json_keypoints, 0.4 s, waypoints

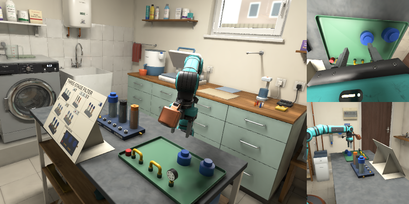R 300 657 995, 1 -1 -100, -82 58 -1, 57. Base. Camera 528 1410 1378, -13 -94 -31, -99 11 7
{"arm": {"points": [298.8, 658.1, 1114.5, 331.3, 634.9, 995.0, 268.3, 679.6, 994.1]}, "base": [0.0, 0.0, 0.000]}

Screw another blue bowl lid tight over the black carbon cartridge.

{"arm": {"points": [275.7, 689.1, 1077.2, 311.5, 674.7, 957.2, 239.9, 703.6, 957.2]}, "base": [0.1, 0.0, 0.000]}
